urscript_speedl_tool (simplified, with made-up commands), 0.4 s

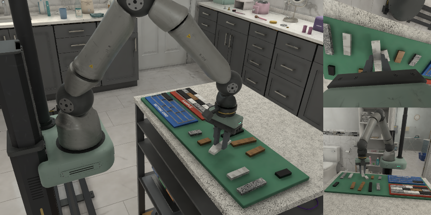R 210 578 796, 0 100 0, -71 0 70, 22. Base. Camera 643, 1 49 87, 100 -2 0

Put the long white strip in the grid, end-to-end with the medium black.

speedl(in_tool([-0.093, 0.199, -0.015, -0.01, -0.01, -0.71]), a=5)
rq_move(255)
set_base([0.000, 0.000, 0.000])
